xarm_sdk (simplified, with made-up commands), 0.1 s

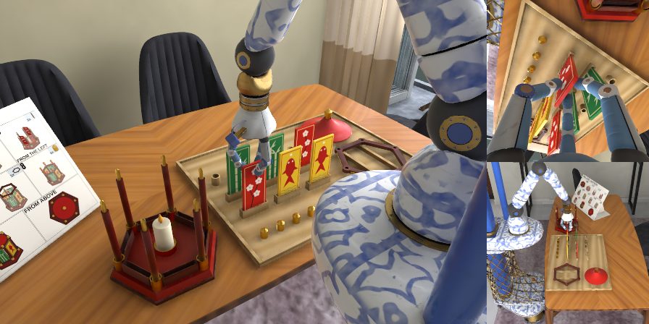R 421 114 883, 1 0 -100, 100 1 1, 22, tips 0 -19 147, 16 10 147, -17 10 146. Base. Camera -162 483 1366, 71 -42 -57, -52 -86 -1
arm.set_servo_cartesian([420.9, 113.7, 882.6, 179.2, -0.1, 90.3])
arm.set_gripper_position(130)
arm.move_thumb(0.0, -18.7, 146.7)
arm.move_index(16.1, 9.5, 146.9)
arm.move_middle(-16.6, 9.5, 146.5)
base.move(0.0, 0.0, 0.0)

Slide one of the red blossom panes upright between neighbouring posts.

arm.set_servo_cartesian([419.5, 113.9, 881.7, 179.2, -0.2, 90.3])
arm.set_gripper_position(76)
arm.move_thumb(0.0, -13.7, 146.7)
arm.move_index(11.1, 6.5, 146.9)
arm.move_middle(-12.6, 7.5, 146.5)
base.move(0.0, -0.1, 0.0)
